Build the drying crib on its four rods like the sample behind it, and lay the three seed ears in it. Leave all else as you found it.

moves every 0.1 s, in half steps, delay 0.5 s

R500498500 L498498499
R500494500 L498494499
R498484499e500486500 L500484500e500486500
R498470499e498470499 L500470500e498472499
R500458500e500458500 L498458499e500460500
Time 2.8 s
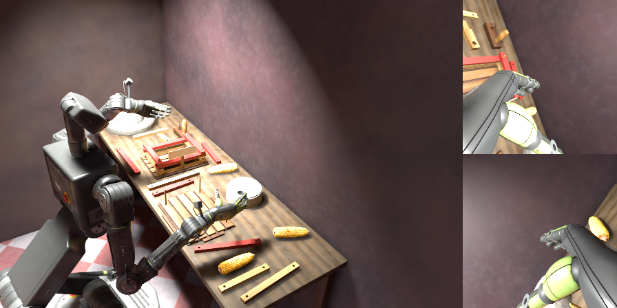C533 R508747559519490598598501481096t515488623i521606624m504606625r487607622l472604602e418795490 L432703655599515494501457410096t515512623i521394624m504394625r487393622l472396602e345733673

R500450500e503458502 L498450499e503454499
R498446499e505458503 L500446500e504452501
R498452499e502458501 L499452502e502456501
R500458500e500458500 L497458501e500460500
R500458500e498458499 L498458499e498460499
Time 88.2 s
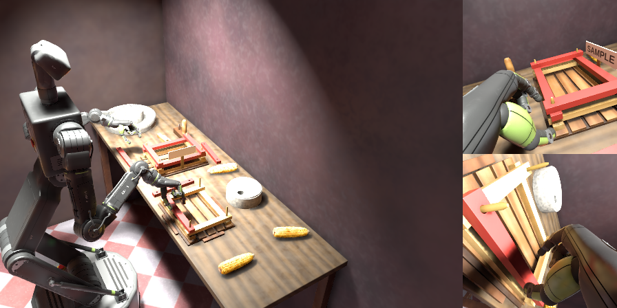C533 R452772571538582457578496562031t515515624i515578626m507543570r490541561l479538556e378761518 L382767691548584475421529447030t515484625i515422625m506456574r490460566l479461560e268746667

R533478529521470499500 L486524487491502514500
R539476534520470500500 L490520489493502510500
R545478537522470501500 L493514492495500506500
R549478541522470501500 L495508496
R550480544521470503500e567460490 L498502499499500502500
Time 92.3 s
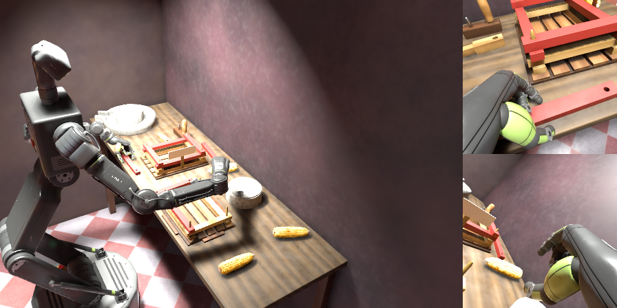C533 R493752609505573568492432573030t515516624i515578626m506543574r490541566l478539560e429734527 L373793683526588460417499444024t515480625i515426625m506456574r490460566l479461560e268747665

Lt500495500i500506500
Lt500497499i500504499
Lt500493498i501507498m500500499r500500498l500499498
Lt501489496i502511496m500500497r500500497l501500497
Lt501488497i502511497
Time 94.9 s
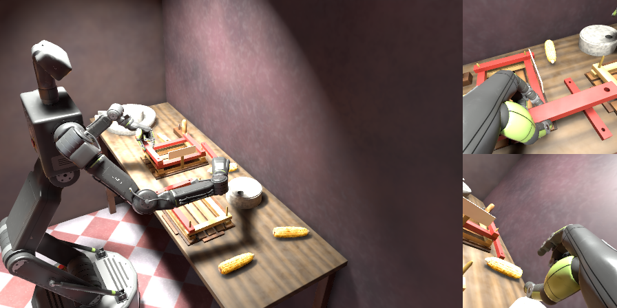C533 R494753609505573568492432573030t515516624i515578626m506543574r490541566l478539560e429734527 L409752650526588460416500446011t515471624i515435626m506455563r490458556l478458551e317759665

L495500502
hold
hold
hold
Lt501488497r500499499l501501501
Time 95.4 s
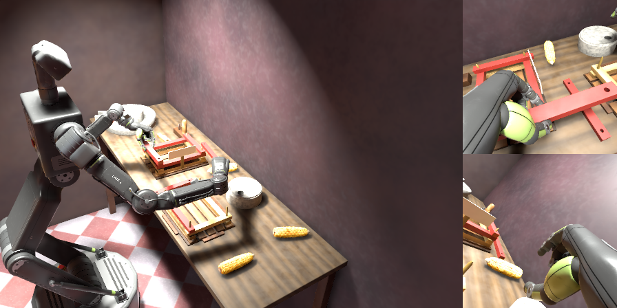C533 R493753609505573568492432573030t515516624i515578626m506543574r490541566l478539560e429734527 L409752650526588460416500446011t515471624i515435626m507455563r490458556l478458551e318759665

hold
hold
Ll501501501
hold
Ll501501501
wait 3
B501498500
B503492500
B506484500
B510475500
B513466500
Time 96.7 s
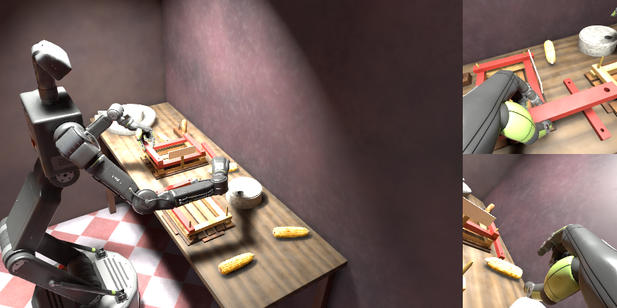C533 R493753609505573568492432573030t515516624i515578626m506543574r490541566l478539560e429734527 L409752650526588460416500446011t515471624i515435626m506455563r490457556l479460552e317759665

B516459500
B519452500
B521448500
B522444500
B523441501
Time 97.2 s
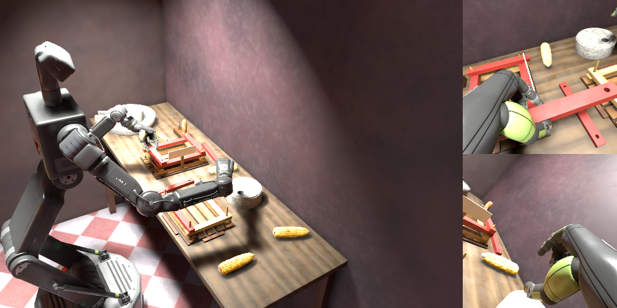C533 R500752605505573568492432573030t515516624i515578626m506543574r490541566l478539560e435734524 L416752646526587459416500446011t515471624i515435626m507455563r490457556l479460552e323759661

B523440501
B524439500
B523441500
B522443500
B521447500
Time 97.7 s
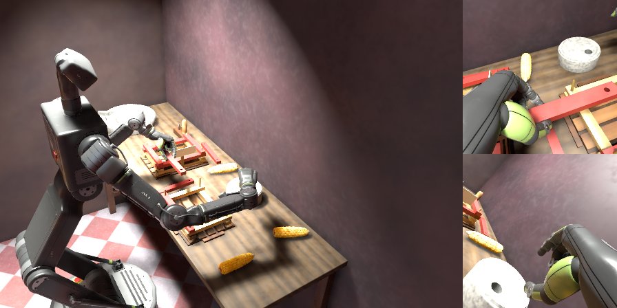C533 R525753587505573568492432573030t515516624i515578626m506543574r490541566l478539560e458734507 L440752628526588459416500446011t515471624i515435626m507455563r490457556l479460552e346759645

B519451500
B517457500
B514464500
B511472500
B508480501
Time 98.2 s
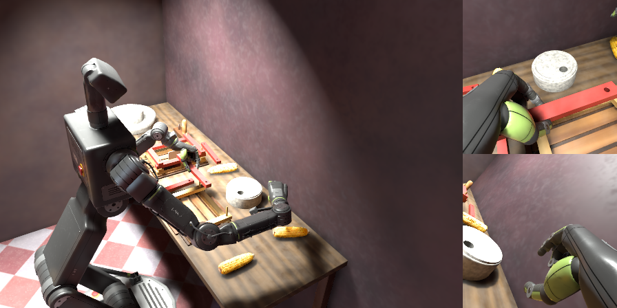C533 R553753567505573569492432573030t515516624i515578626m506543574r490541566l478539560e486734487 L469752608526588460416500446011t515471624i515435626m507455563r490457556l479460552e374759624

B505489500
hold
hold
hold
hold
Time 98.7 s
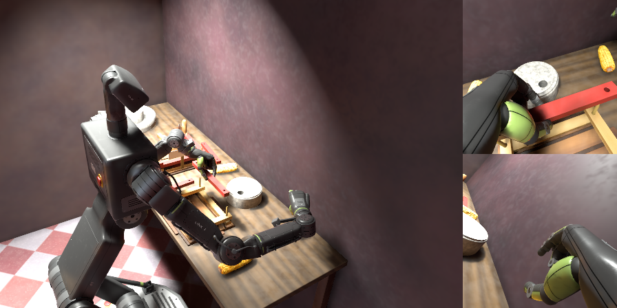C533 R571753554505573569492432573030t515516624i515578626m506543574r490541566l478539560e505734473 L486752595526588460416500446011t515471624i515435626m507455563r490457556l479460552e392759611

hold
R501498498
hold
hold
L503514499
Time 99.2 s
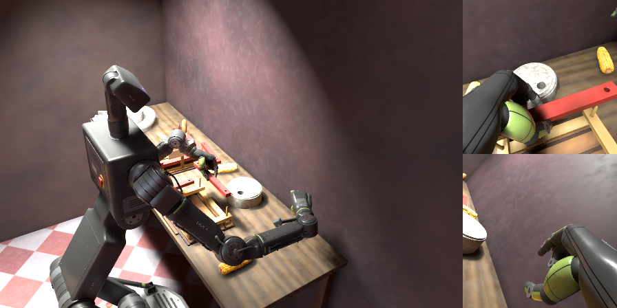C533 R571752554505573568492432573030t515516624i515578626m506543574r490541566l478539560e508734471 L487752595526588459416500446011t515471624i515435626m507455563r490457556l479460552e395759609

L508532497502500501500
L505540498
L501536498
L497534501
L496530500
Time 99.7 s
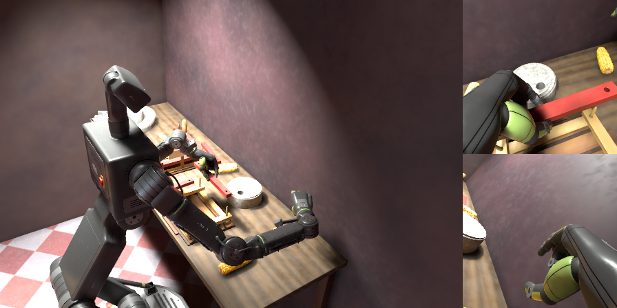C533 R572752554505573568492432573030t515516624i515578626m506543574r490541566l478539560e508734472 L488753594526588460416500446011t515471624i515435626m507455563r490457556l479460552e395759609

L496518500
hold
hold
hold
L499498502
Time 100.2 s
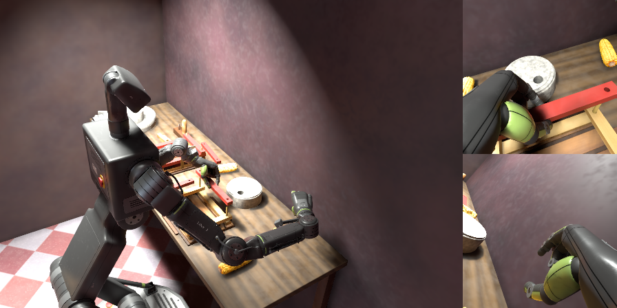C533 R572753553505573568492432573030t515516624i515578626m506543574r490541566l478539560e508734471 L489763594525588460416500446011t515471624i515435626m507455563r490457556l479460552e391760606

L499502502
L497504501
L497508501
L497510501
L497514501
L497516501
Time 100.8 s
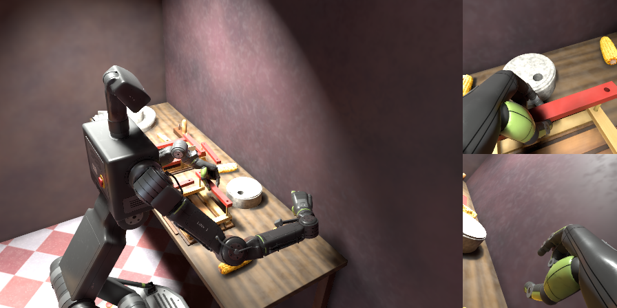C533 R572753554505573568492432573030t515516624i515578626m506543574r490541566l478539560e508734471 L489765594526588460416500446011t515471624i515435626m507455563r490457556l479460552e390760606

L497520501
L497528501
L497534501
L498536499
L498534499
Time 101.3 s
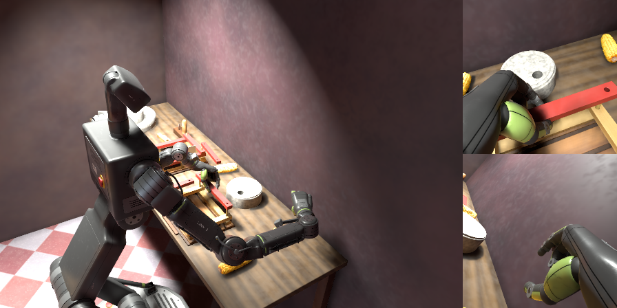C533 R572752554505573568492432573030t515516624i515578626m506543574r490541566l478539560e508734472 L489768594526588460416500446011t515471624i515435626m507455563r490457556l479460552e388761605

L497526501
L497516501
L497508501
hold
hold
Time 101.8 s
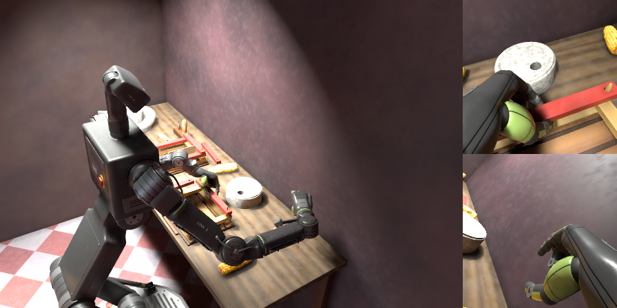C533 R572753554505573568492432573030t515516624i515578626m506543574r490541566l478539560e508734472 L489777594525588460416500446011t515471624i515435626m506455563r490457556l479460552e384761603

Lt501494499i501506499l500500501
Lt500501500i500501500l500500501
Lt500502500i500498500l501500500
Lt500504500i500496500l500500499
Lt500510500i500490500m500500502r500501502l500500501
Lt500512500i500488500m500501506r500503503l500500503
Lt500509500i500491500r500502506l500501503
Lm500500506r500501504l500500502
Lt500501500i500500499m500500506r500500503l500500503
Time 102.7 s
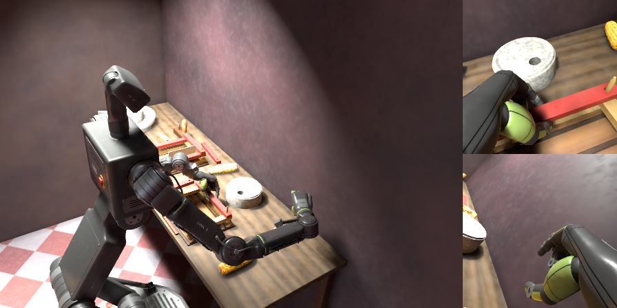C533 R572753554505573568492432573030t515516624i515578626m506543574r490541566l478539560e508734472 L489780594526588460416500446013t515473625i515434626m506455563r490457556l479460553e383761602

Lm500501505r500499504l500500503
Ll500500503
Lr500500502
L497482501502500501500m500500501r500500502l501500501
L497456501503500504500l501500501
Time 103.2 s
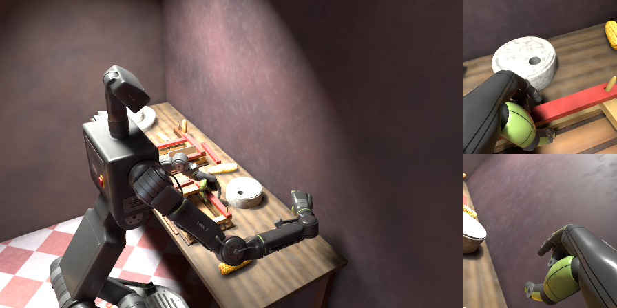C533 R572752554505573568492432573030t515516624i515578626m506543574r490541566l478539560e508734472 L489781594526588460416500446031t515484625i515422626m506456569r490460561l478461555e383761602

L497442521510502507500r500501501
L497444554519502511500
L497458581523502513500
L495472595520502514500
L493484603516504512500
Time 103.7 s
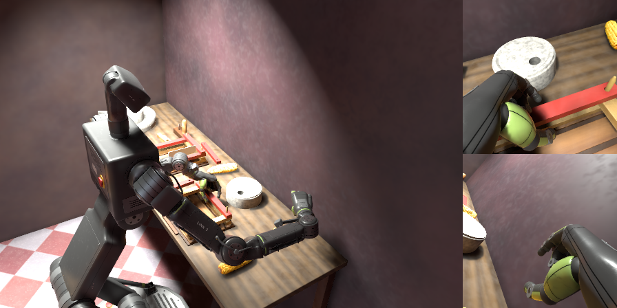C533 R572753554505573568492432573030t515516624i515578626m506543574r490541566l478539560e508734472 L489779594525588461416500446030t515485625i515422625m507457574r490459565l478461559e383761603

L493490603515504510500
L493492603516502508500
L493494603518502509500
L493496603519502511500
L494496601519502511500
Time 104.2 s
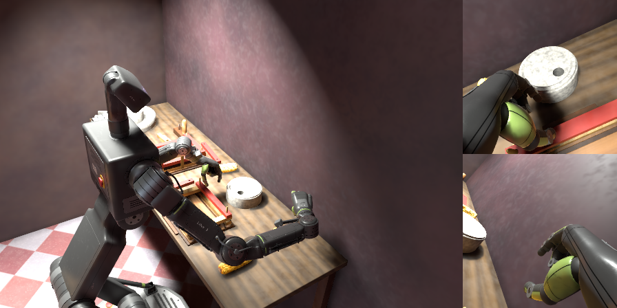C533 R572753554505573568492432573030t515516624i515578626m506543574r490541566l478539560e508734472 L488768610516595474415500447030t515485625i515422625m506457574r490460566l479461560e392756615

L494494601519502511500
L494494601520502509500
L494496601520502509500
L494496601520502509500
L494496601519502511500
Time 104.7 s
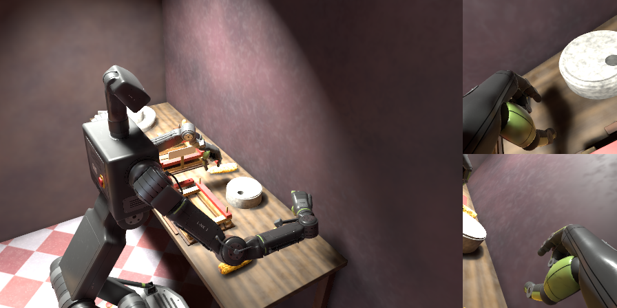C533 R572752554505573568492432573030t515516624i515578626m506543574r490541566l478539560e508734471 L487766639506599489414499449030t515485625i515422625m506457574r490460566l479461560e393748628

L494496601519502511500
L495498599520502509500
L494500601520502509500
L496508598520502509500
L497522596523502508500
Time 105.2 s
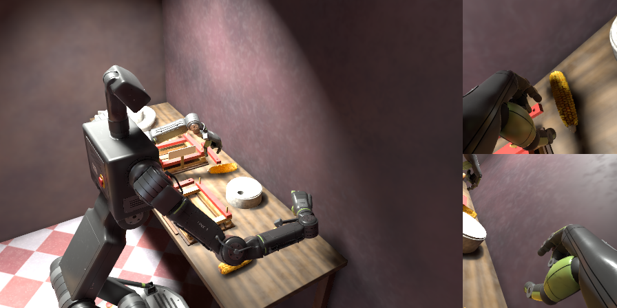C533 R572752554505573568492432573030t515516624i515578626m506543574r490541566l478539560e508734471 L485765667496600507413499451030t515485625i515422625m506457574r490460566l479461560e395739637

L496540582524502509500
L498556561525504512500
L498560537523504511500
L499554515518502509500
L499538502512502503500
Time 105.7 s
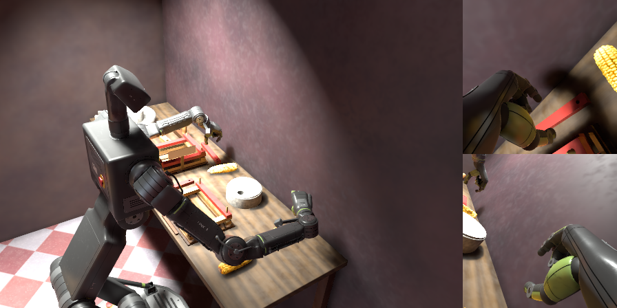C533 R572752554505573568492432573030t515516624i515578626m506543574r490541566l478539560e508734471 L484766696486596524412499452030t515485625i515422625m506457574r490460566l479461560e401731642

hold
hold
hold
hold
hold
